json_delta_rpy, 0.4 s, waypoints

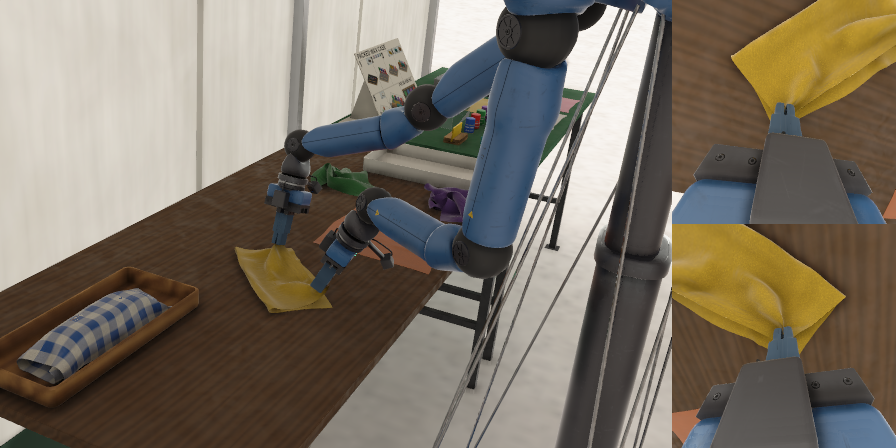R 639 -144 848, 4 31 -95, 99 -12 0, 2. L 467 10 847, 46 3 -89, 7 -100 0, 2. Base. Camera -92 1401 1632, 33 -86 -40, -92 -39 7

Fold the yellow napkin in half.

{"right": {"position": {"x": -8.7, "y": -9.4, "z": -22.3}, "rotation": {"roll": -0.7, "pitch": -2.5, "yaw": 6.8}}, "left": {"position": {"x": -9.0, "y": -8.2, "z": -22.9}, "rotation": {"roll": -0.1, "pitch": -0.5, "yaw": -1.5}, "grip": 0.03}}
